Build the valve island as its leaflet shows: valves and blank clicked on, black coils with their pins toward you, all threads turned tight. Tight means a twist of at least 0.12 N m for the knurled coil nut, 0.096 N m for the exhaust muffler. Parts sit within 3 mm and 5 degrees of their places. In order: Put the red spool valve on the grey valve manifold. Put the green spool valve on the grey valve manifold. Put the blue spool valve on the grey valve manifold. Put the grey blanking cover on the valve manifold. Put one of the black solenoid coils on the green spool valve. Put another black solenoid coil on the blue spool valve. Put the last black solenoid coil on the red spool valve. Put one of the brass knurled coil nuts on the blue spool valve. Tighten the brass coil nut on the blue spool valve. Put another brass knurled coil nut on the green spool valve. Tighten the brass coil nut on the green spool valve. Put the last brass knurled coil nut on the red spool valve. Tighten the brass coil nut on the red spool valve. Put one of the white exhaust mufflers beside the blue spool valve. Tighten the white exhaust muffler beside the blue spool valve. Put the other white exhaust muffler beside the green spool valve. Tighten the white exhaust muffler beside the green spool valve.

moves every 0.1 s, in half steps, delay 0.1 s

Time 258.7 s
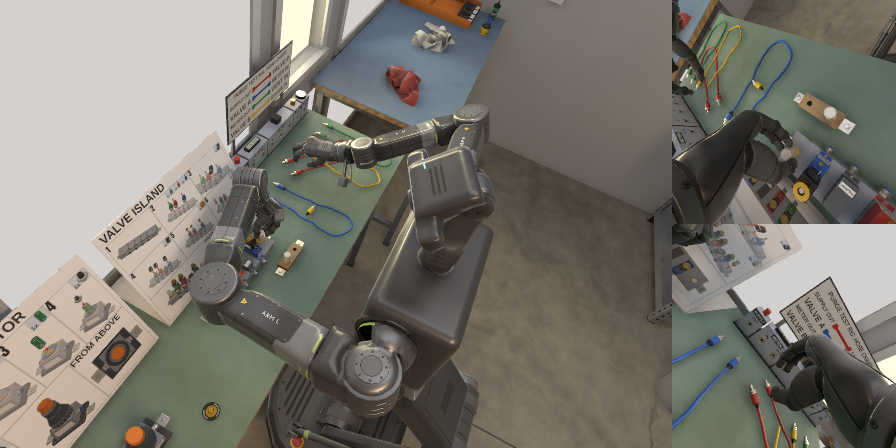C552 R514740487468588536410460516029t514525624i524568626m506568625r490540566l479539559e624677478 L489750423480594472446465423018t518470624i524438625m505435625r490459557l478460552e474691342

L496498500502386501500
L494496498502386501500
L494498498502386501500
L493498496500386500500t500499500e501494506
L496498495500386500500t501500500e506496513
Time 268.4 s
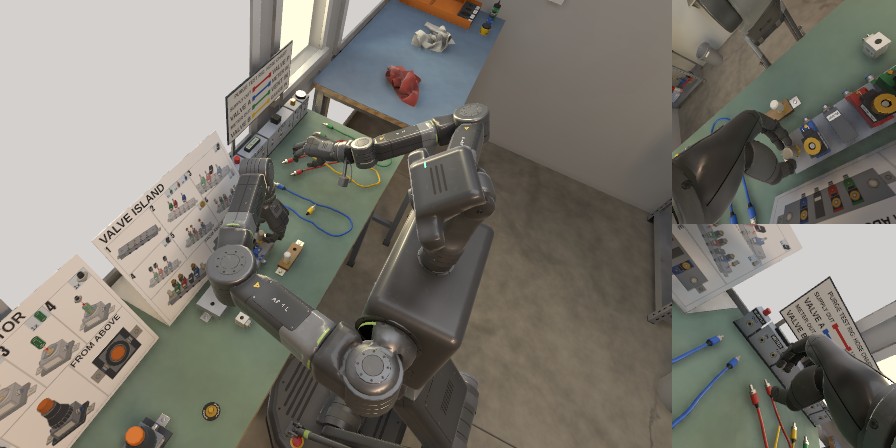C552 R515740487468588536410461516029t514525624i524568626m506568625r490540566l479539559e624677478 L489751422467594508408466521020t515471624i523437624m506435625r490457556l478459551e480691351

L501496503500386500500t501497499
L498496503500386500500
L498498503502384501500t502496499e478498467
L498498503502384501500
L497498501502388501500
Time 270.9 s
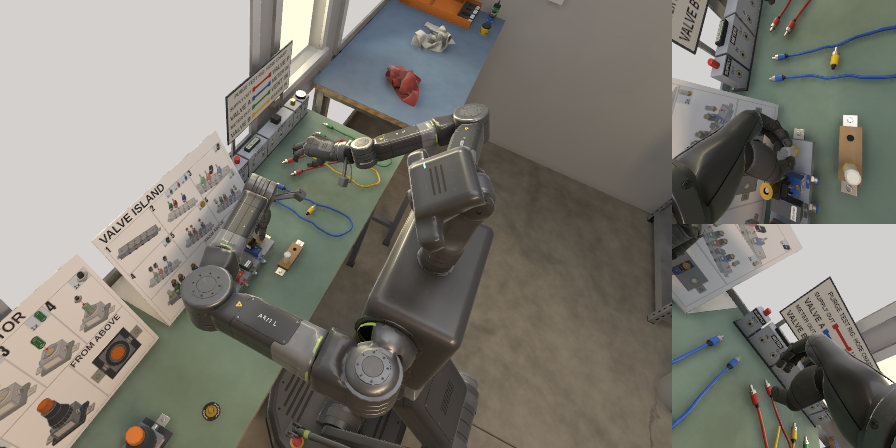C552 R514740487468588536409461516029t514525624i524568626m506568625r490540566l479539559e624677478 L489751422498594466494466406014t516467624i524439624m506437625r490460559l479460554e472690340

L509498497500612500500t501484495i499504499m500508497r500499498l500499498
L509498497500612500500t501482494i499505499m500509497l500499498
L509498494500612500500t501481493i499506499r499499498
L507498493500612500500r499499499l500499499
L507498493500612500500i499505498l500499499e522496536
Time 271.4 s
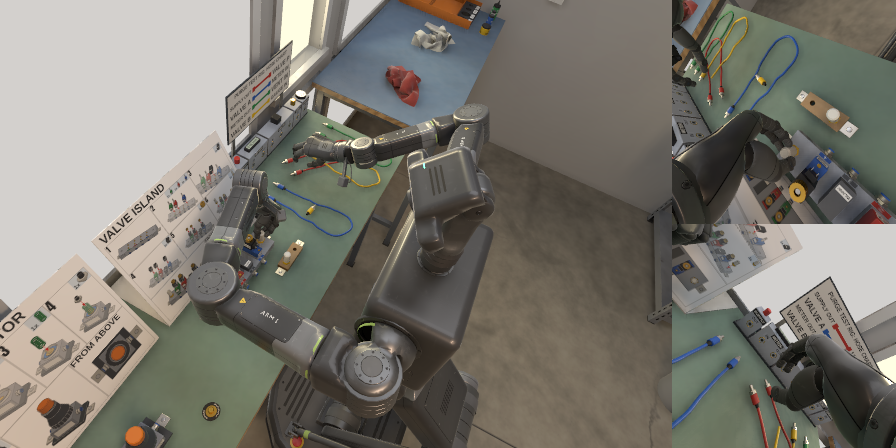C552 R514740487468588536410461516029t514525624i524568626m506568625r490540566l479539559e624677478 L489751422472594480425466444013t516467624i524440625m506437625r490459557l478459552e476691345

L505498492498612499500r500498499e524492537
L505498492498612499500e524492537
L504498491499614502500e522492536
L504498491499614502500e521490530
L501498491499612502500e519488526
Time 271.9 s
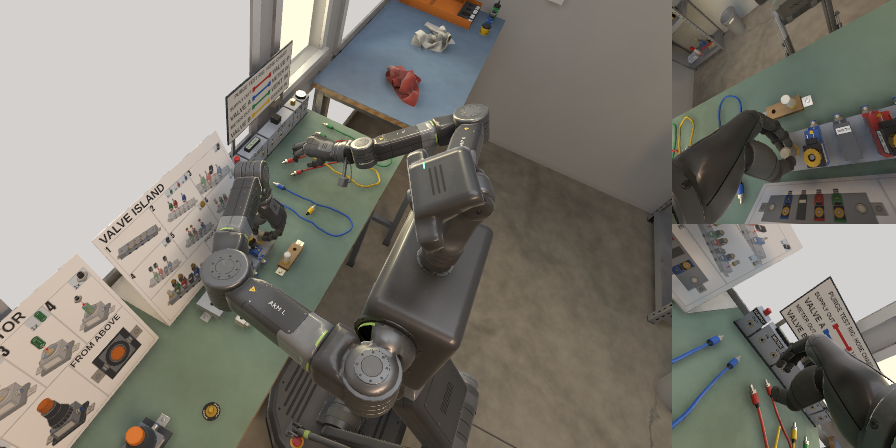C552 R514740487468588536409461516029t514525624i524568626m506568625r490540566l479539559e624677478 L489751422468594512411466530013t517467624i524440624m506438625r490457556l478458551e480689352

L501498491499608502500e515490521
L500498493499592502500t498480493e511488517
L502498494497570501500
L503498495499542502500
hold
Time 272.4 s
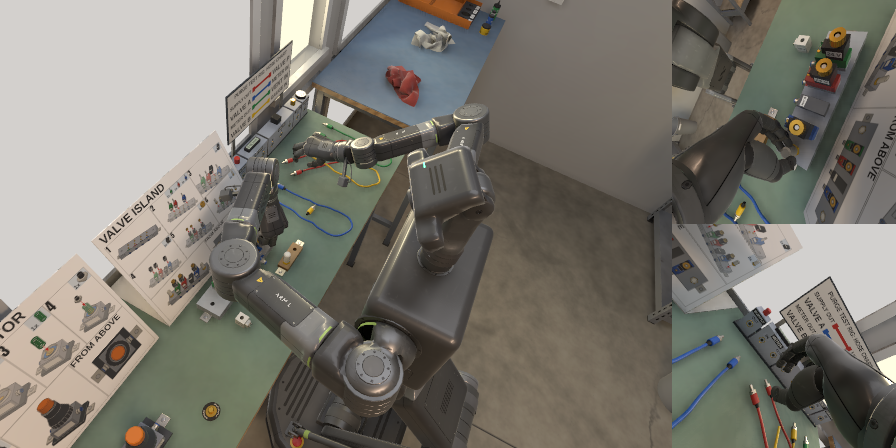C552 R514740487468588536410461516029t514525624i524568626m506568625r490540566l479539559e624677478 L489751422485594531457466583013t517467624i524439624m506438625r490457556l478458551e482687355

hold
Lt497481492m499508496
hold
Lt498490497i499503499m500504498
L505496496t500500501i501500500m501500500
Lt500501500i500499500m501498500
Lt500501500i500498500m500497501
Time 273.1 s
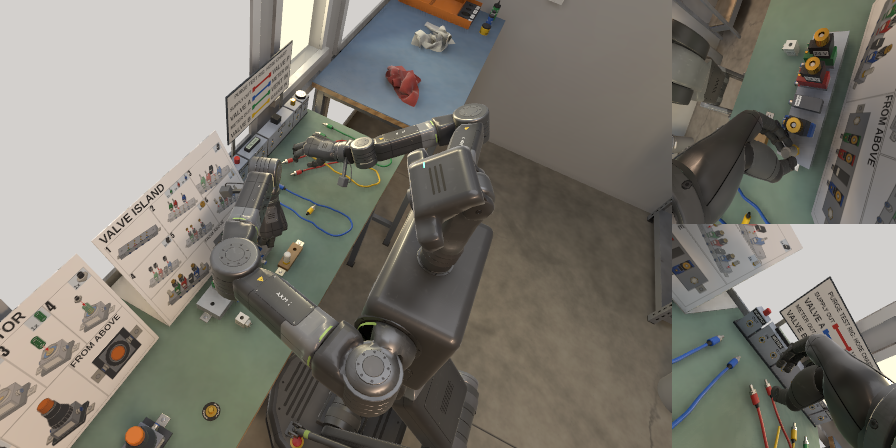C552 R515740487468588536410461516029t514525624i524568626m506568625r490540566l479539559e624677478 L489751422486594531460466585017t518469625i524438624m507437624r490457556l478458551e482687355

Lt499501499i499498500m500496500
Lt499501499i500497500m500497500
Lt499501499
Li500499500
L499498497500492500500i500501500
L499498497500478500500
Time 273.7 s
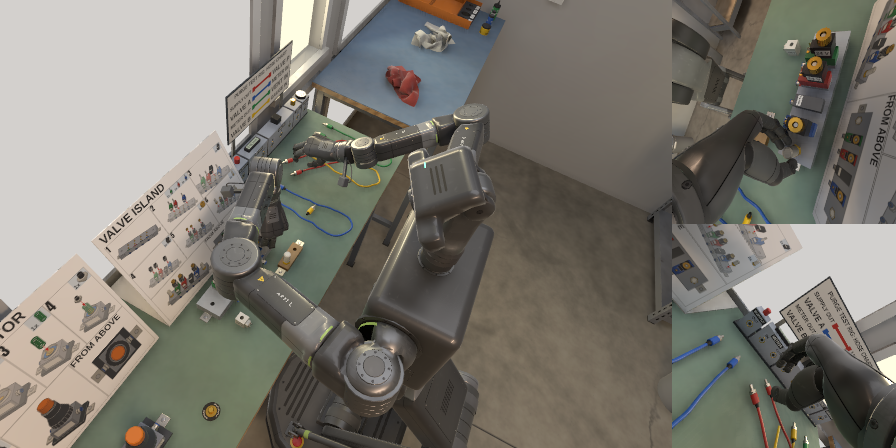C552 R515740487468588536410461516029t514525624i524568626m506568625r490540566l479539559e624677478 L489751422485594531459466584022t517472624i524435624m507434625r490457556l478458551e482687355

L503498499500454500500
L503498502500424500500i500501500
L502500504500402500500e497510493
L502500504500394500500
L502498504500394500500t500501500r500501501l500500501
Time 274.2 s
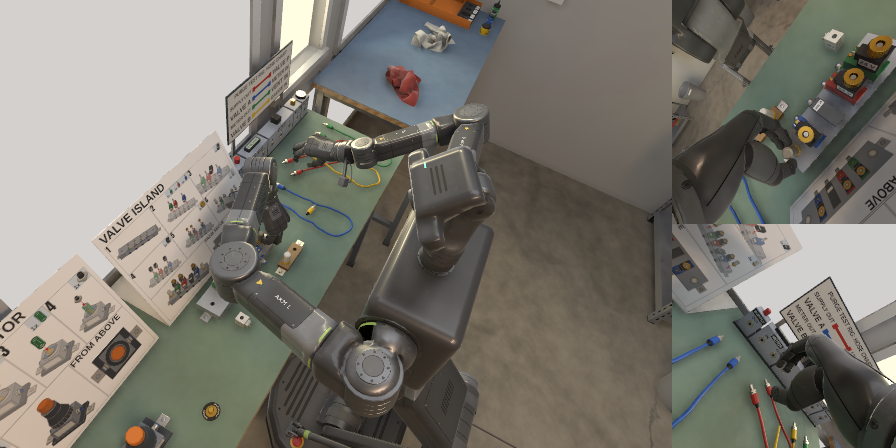C552 R515740487468588536410460516029t514525624i524568626m506568625r490540566l479539559e624677478 L489751422471594518420466550021t517471624i524437624m507434625r490457556l478458551e481689353

L501498503500396500500t499502501i500498501r500502504l500502504e485508476
L499498502500396500500m500500501
L498496503502394501500i500498501m500499501l501502505
L500496504502394501500t499500500i500498500r500502504l501501504e481500471
L498498503500394500500t499500500l501501504
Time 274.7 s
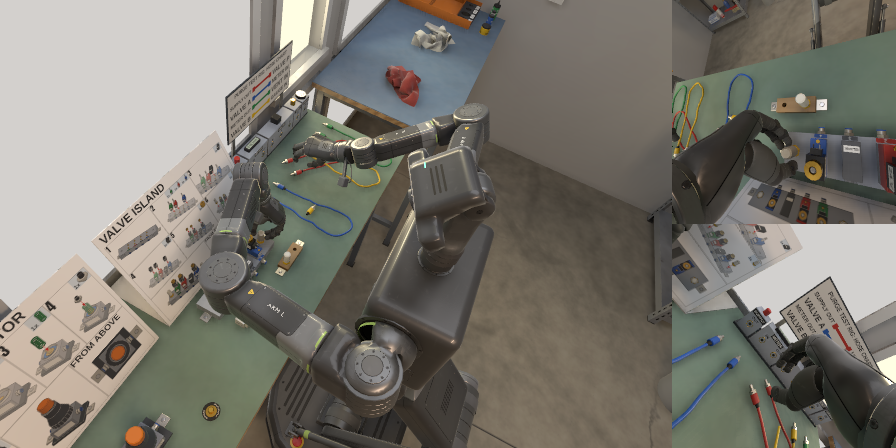C552 R514740487468588536410461516029t514525624i524568626m506568625r490540566l479539559e624677478 L489751423469594485416465459025t516474625i524434625m507433625r490459561l478461557e477691347

L497498501501404498500r500502503l500500502
L497498501503420499500r500500502l500500502
L498498499502446501500r500500502
Le497492498
L499498497500494500500r500499501
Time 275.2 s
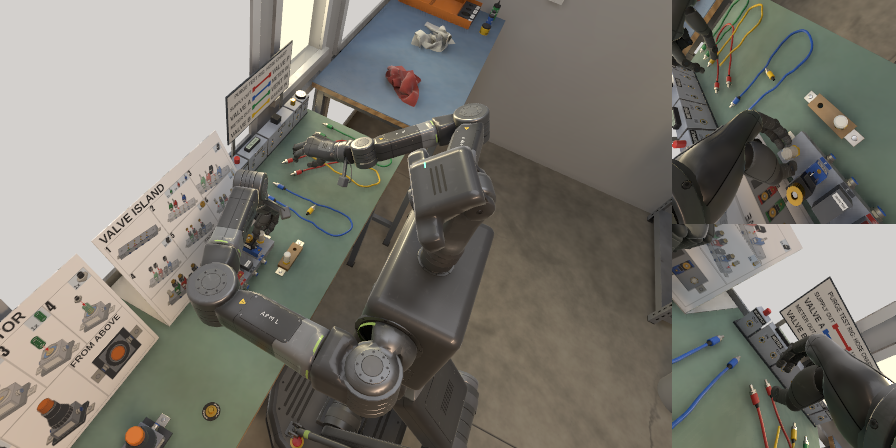C552 R514740487468588536410461516029t514525624i524568626m506568625r490540566l479539559e624677478 L489751423482594471452466420025t516474625i524433625m507433625r490461565l478461560e474691342

Lr500499501
hold
Lt499496500i500502500m500503500
Lt499494500i500504500m500505500
L502496497i500504500m500506500
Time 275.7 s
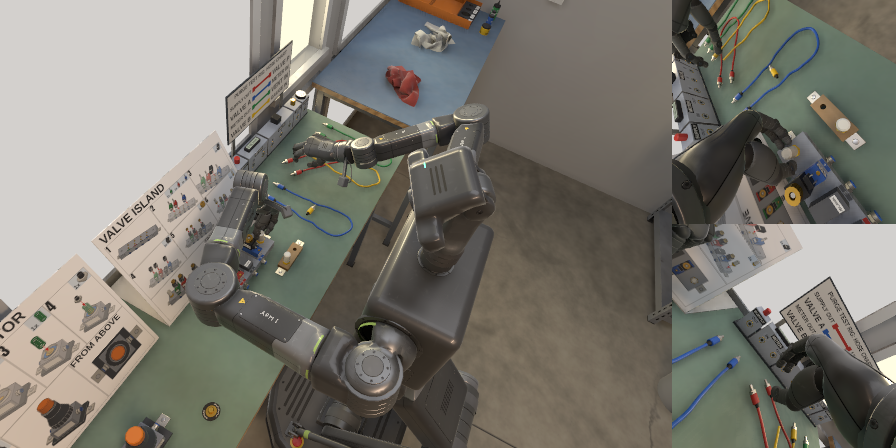C552 R515740487468588536410461516029t514525624i524568626m506568625r490540566l479539559e624677478 L489751423482594471452466419020t515471625i524435625m507435626r490460566l478461560e474690342

Lt500495500i500504500m500506500
Lt500500499i500504500m500506499
L501498498500508500500i500504500m500501499
L500498496500522500500t501500499i500505500
L502498494500542500500t501491498i499502499m499504498
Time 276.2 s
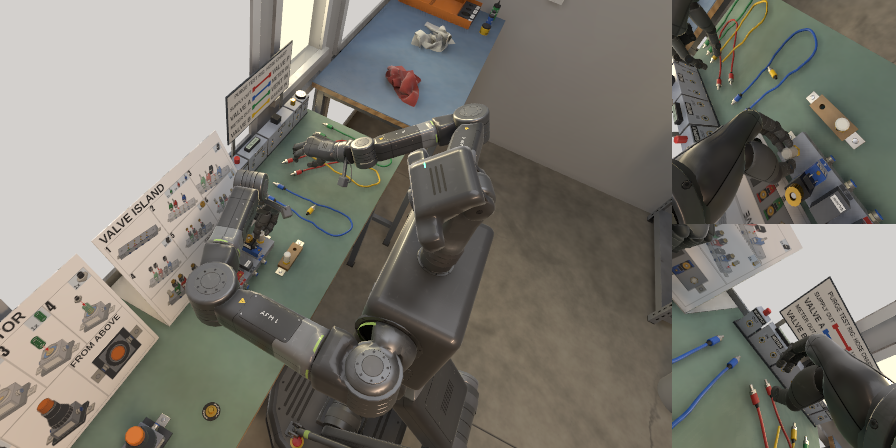C552 R515740487468588536410461516029t514525624i524568626m506568625r490540566l479539559e624677478 L489751423480594472447466422016t515471624i524440626m507439625r490460566l478461560e474690342

L503498495500560500500t502481495i498506497m499509497r500500498l501500498
L504498493500580500500t502478493i498509496m499511496r500500497
L504498493500594500500l501499497
L505498492498600499500t499480493r500500497l501500497e522494533
L505498492498600499500t498477492i498511496m500511495r500500497e522488536
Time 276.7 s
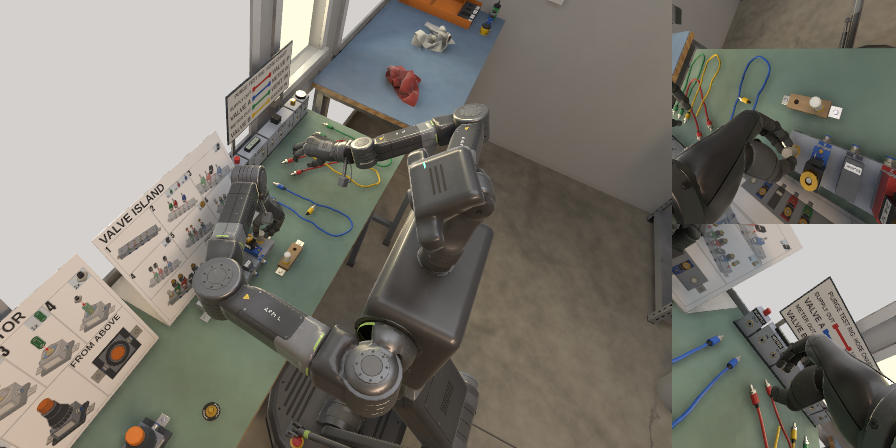C552 R514740487468588536410461516029t514525624i524568626m506568625r490540566l479539559e624677478 L489751423467594491410466473012t519467624i524439625m505441625r490460562l479460557e477691347

L504498491499602502500t496475490i498513495m500511494l500500498
L502498489500598500500t495473489i498514495m501512494r500500497l500500498
L502498489499584502500t493473489l500500498
L501498491497564501500t491474489m501510495r500499497l500499498
L500498493497538501500l500499498
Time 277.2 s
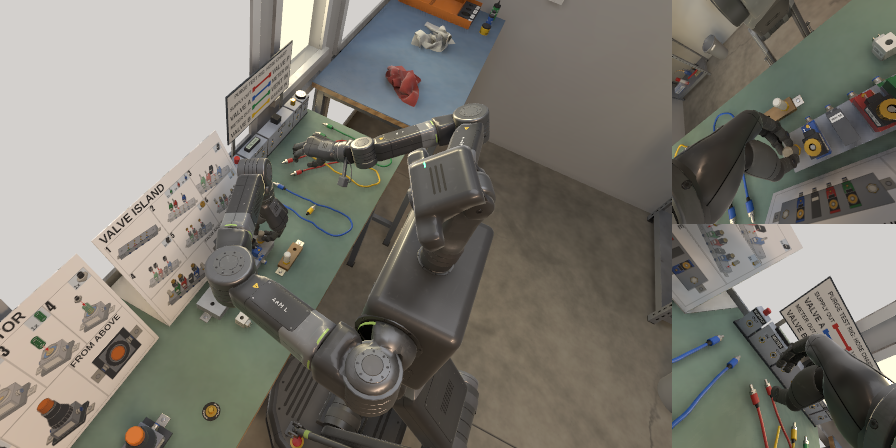C552 R515740488468588536410461516029t514525624i524568626m506568625r490540566l479539559e624677478 L489751423470594516416466542009t525466624i524439625m506444625r490460558l479460553e481690353

Lt486473489m500508496
L500498493499504502500
Lt484474488m500507496r499499499l500499499
hold
Rt501499500i500501500m500501500 Lt494487496i498507498m500504498
Lt501500500i500500501m501500500r501501501l500501501
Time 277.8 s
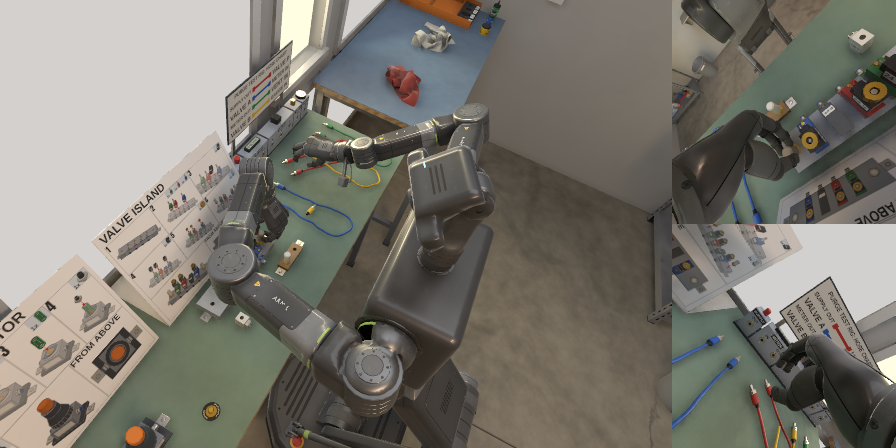C552 R514740487468588536410461516030t515524624i524569626m506569625r490540566l479539559e624677478 L489751423472594518419467548009t524466624i524439625m504445625r490458556l478459551e481690353

Lt501501500i500499500m501499500
Rm500501500 Lt500502500i500498500m500498500
Lt498501500i500498499m500496500
Lt499502500i500497500m500496500
Lt499503500m500495500
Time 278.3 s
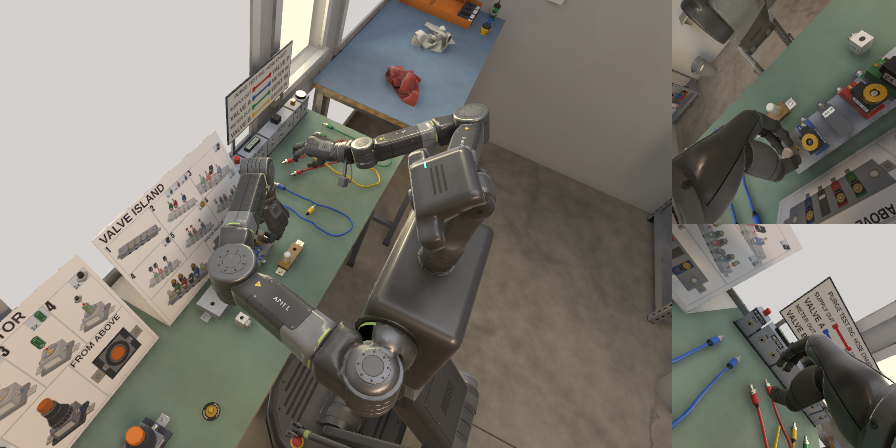C552 R515740487468588536410461516031t515524624i524569626m506570625r490540566l479539559e624677478 L489751422471594517419466548015t525469624i524436625m505441625r491460558l478460552e481690353

Li500499500
Lt497501500m500496500r500500502l501500501
Lt494500500m501497501r499500504l500500503
R498494492500496500500 L501488498t493500500r499501504l500501503
R498486482500492496500 L501472498t494500500r499500505
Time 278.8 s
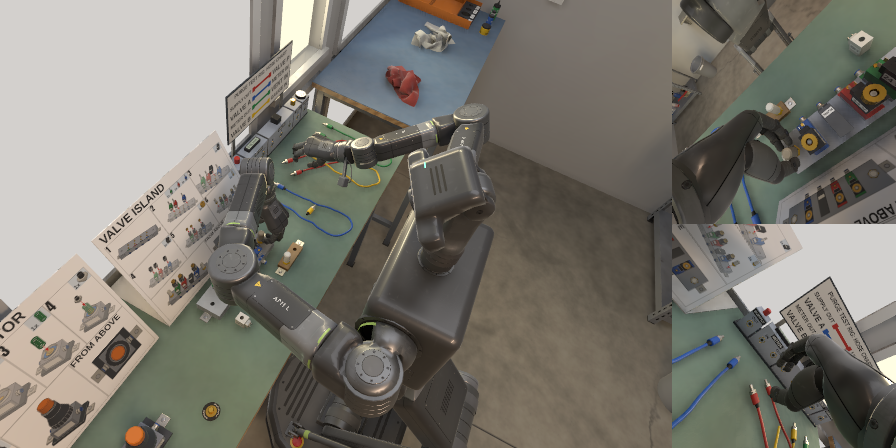C552 R514740487468588536409461515031t515524624i524569626m506570625r490540566l479539559e624677478 L489750422471594517419466548020t519471624i524436625m506436625r490460561l478460555e481689353

R486484460502482494500 L499450497m501499500r500500504l500500502
R470488433503470495500 L499428494t498500500r500499503l501500502e491458499
R452494412505458496500 L496408488502496501500r500500502e485444490
R443496401506450499500 L490392479503490499500t499500500l501500502e478426479
R447498394506448494500 L480390461507482497500r500500501e464428453
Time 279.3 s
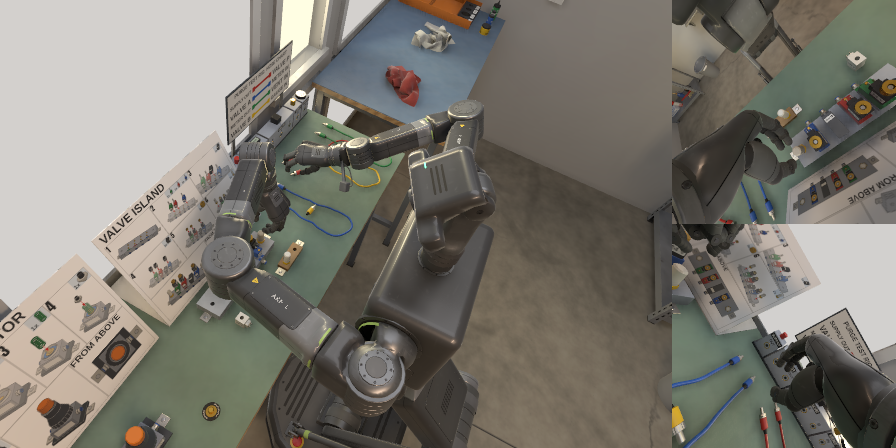C552 R506738471462588529407464488031t515524624i524569626m506570625r490540566l479539559e616675481 L488732420470594517418466545021t516471624i524435625m507435625r490460565l479461558e478678351

R464498386504448486500e439494513 L470396440509472497500l500500502e452442424
R481496383501452479500 L460412419517464496500e443464389
R491494378499454476500e430476512 L450430401523456494500e441482359
R503494378500456471500e424468508 L445454390527450491500e447512342
R517496378497458465500e417468503 L440474383531448489500
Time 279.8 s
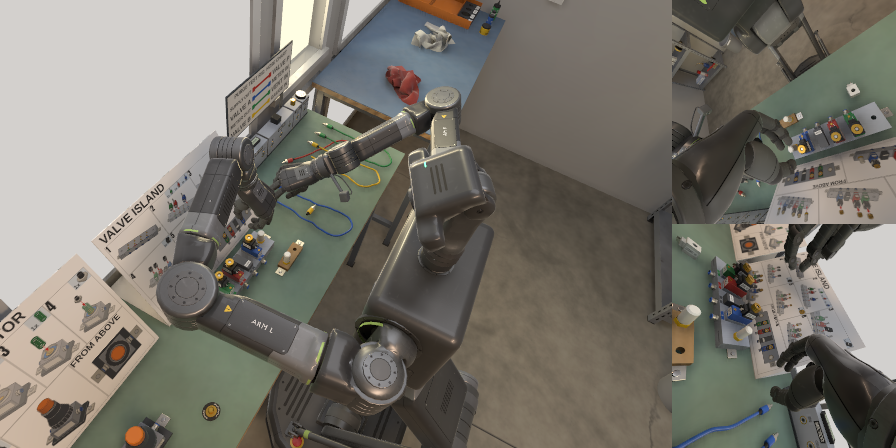C552 R500738441469594515415480450031t515524624i524569626m506570625r490540566l479539559e598671484 L477712401468592522407465511021t515471624i524435625m507435625r490460566l479461560e464670321

R527496384493460462500e421470501 L440488380531448489500
R530496391491464463500e419468493 L441494381528448490500
R526498400490466467500e417472489 L441498381524446489500
R519500412490470472500 L440498383521446490500
R513506432491476480500 L439502382519446489500
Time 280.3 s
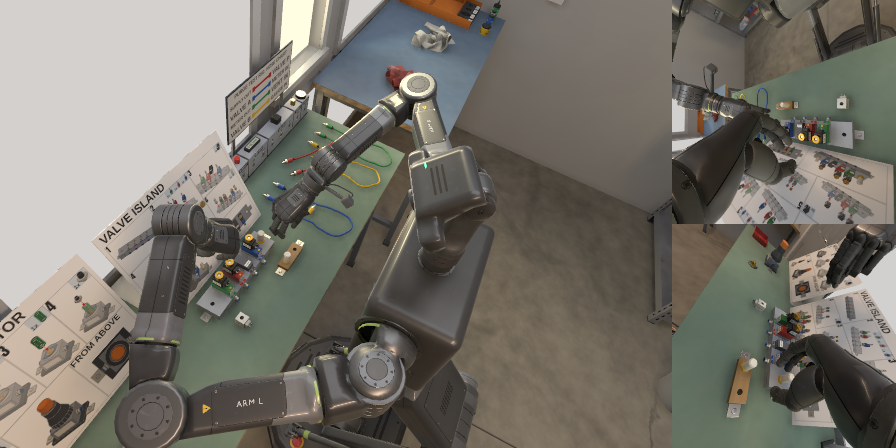C552 R507738415495600503432499427031t515524624i524569626m506570625r490540566l479539559e578663482 L462710372464589528411476460021t515471624i524435625m507435625r490460566l479461560e465677278

R506510454493484488500 L440500383519446489500
R502510475496490495500 L442498384515446491500
R502506489 L442498386512446493500
L441498388509444494500
L441498388505442496500
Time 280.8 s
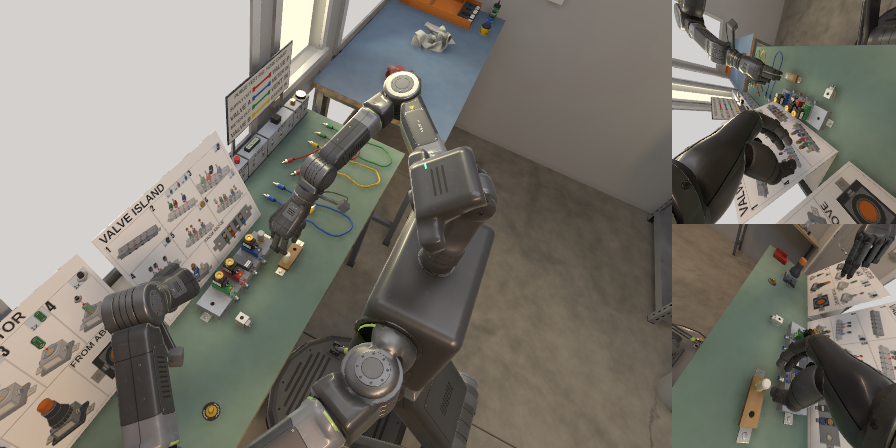C552 R508740408500600500438500421031t515524624i524569626m506570625r490540566l479539559e571664481 L446710342459589521439490421021t515471624i524435625m507435625r490460566l479461560e482679248

L443496389504442498500
L444498392504446500500
L447498401506450502500
L456500414506456502500
L466504435508466503500
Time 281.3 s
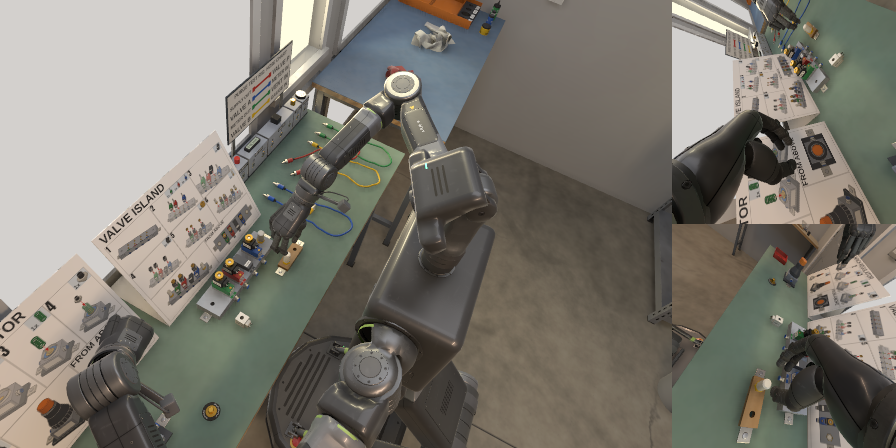C552 R508740408500600500438500421031t515524624i524569626m506570625r490540566l479539559e571664481 L432710316454588505480496402021t515471624i524435625m507435625r490460566l479461560e498675234

L476510456506478502500
L487510475503488502500
hold
L500500500
L501498503500500500500
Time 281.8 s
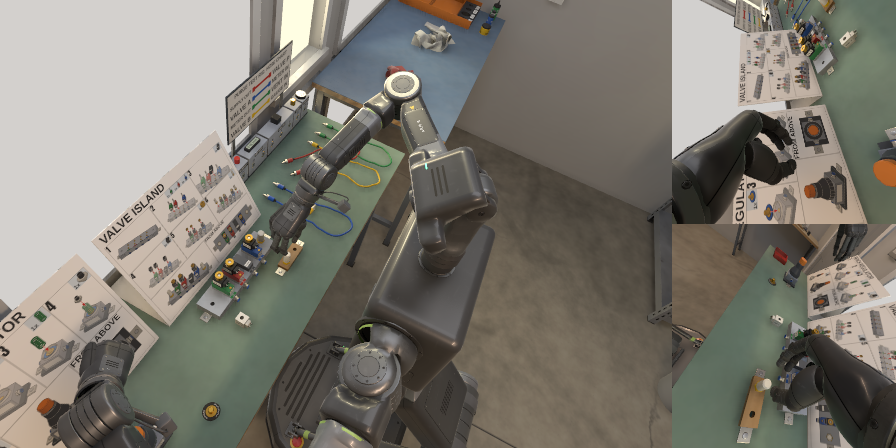C552 R508740408500600500438500421031t515524624i524569626m506570625r490540566l479539559e571664481 L428712309452588503491499400021t515471624i524435625m507435625r490460566l479461560e502674231

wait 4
R502500504 L503498507
R503500507
hold
hold
hold
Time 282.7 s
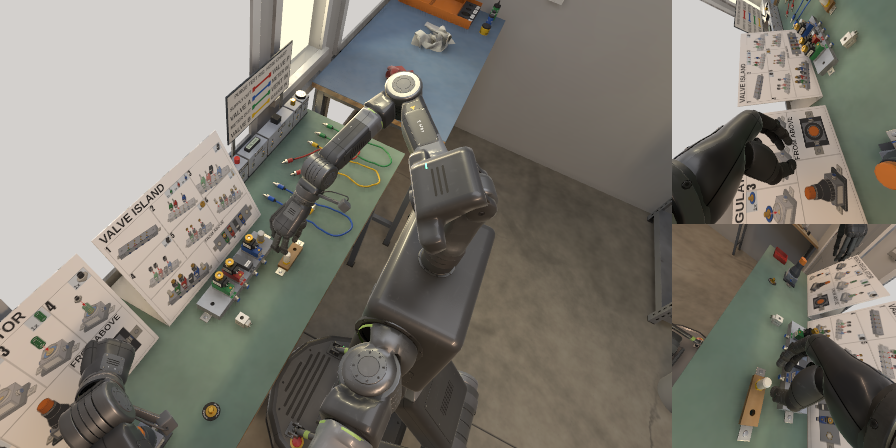C552 R508740409500600500438500421031t515524624i524569626m506570625r490540566l479539559e572664481 L429712310452588503491498400021t515471624i524435625m507435625r490460566l479461560e502674231

R502514501
R502528504
R504542505500502500500
R502544504
R502542501e485516497
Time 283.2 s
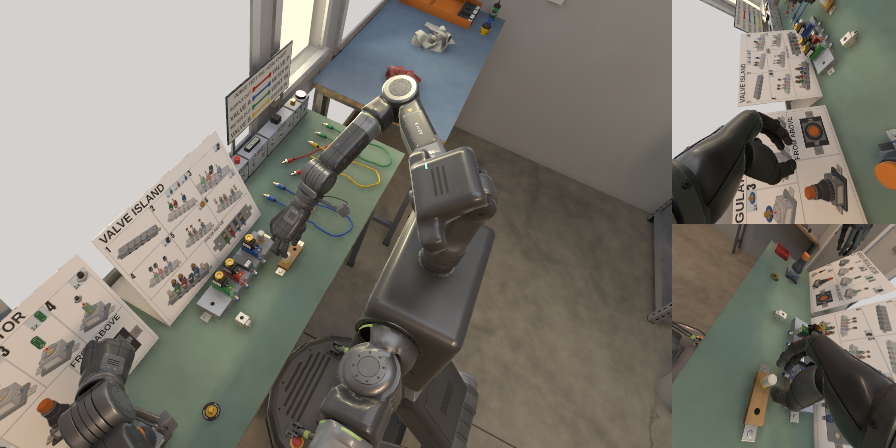C552 R509747409500600500437500422031t515524624i524569626m506570625r490540566l479539559e571668481 L429712310452588503491499400021t515471624i524435625m507435625r490460566l479461560e502674231

R502536501t500503500i500496500m500497500
R502526501t500509500i500493500m500492500
R502516501t500512500m500488500
R502510501t500505500i500493500m500495500
Rt500504500i500494500m500495500
